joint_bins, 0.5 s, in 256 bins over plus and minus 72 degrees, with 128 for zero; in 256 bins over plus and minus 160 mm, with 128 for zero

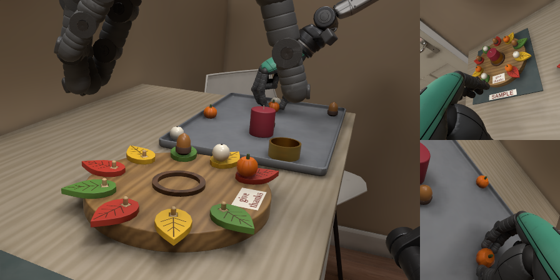R joints 62 120 -88 115 117 -21 -31, 322 -519 26, 0 1 -100, 99 11 0, 24, tips 15 26 124, 24 64 125, 6 65 125, -9 40 64, -21 39 57. L joints 58 78 -29 132 71 -87 47, 440 269 232, 0 0 -100, -100 0 0, 96, tips 15 12 123, 21 -106 124, 4 -106 125, -13 -107 122, -28 -104 102. Torso joints 234. Base. Camera 416 530 282, 4 -95 -32, -100 -7 6

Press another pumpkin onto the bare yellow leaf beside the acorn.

126 131 133 131 126 126 133 21 129 132 127 128 125 128 128 126 128 127 128 125 128 128 126 128 128 128 128 128 128 128 255 128 128 128 128 128 128 128 128 128 128 128 128 128 128 128 128 128 128 128
